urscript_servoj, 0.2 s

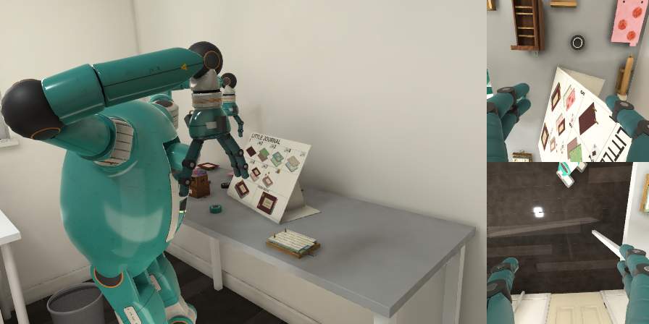R joints 89 109 -57 121 117 -99 -10, 310 -384 325, 1 1 -100, 68 73 1, 126, tips 0 -75 146, 12 74 147, -12 74 147. L joints 87 131 -79 119 -67 87 53, 238 510 261, -3 -2 -100, 70 72 -4, 98, tips 0 58 145, 12 -57 147, -12 -57 147. Torso joints 480. Base. Camera 440 -1111 539, -9 97 -24, 100 8 -6
servoj([1.5483, 1.9100, -0.9991, 2.1134, 2.0410, -1.7263, -0.1665]) # right
rq_move(0) # right
set_thumb([0.000, -0.075, 0.146]) # right
set_index([0.012, 0.074, 0.147]) # right
set_middle([-0.012, 0.074, 0.147]) # right
servoj([1.5193, 2.2835, -1.3782, 2.0767, -1.1742, 1.5230, 0.9298]) # left
rq_move(57) # left
set_thumb([0.000, 0.058, 0.145]) # left
set_index([0.012, -0.057, 0.147]) # left
set_middle([-0.012, -0.057, 0.147]) # left
set_torso([0.480])
set_base([0.000, 0.000, 0.0000])

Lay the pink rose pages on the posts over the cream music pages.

servoj([1.5488, 1.9067, -0.9985, 2.1122, 2.0395, -1.7285, -0.1644]) # right
servoj([1.4572, 2.2861, -1.4858, 1.9335, -1.2093, 1.4277, 0.7377]) # left
rq_move(55) # left
set_base([0.000, 0.000, 0.0001])
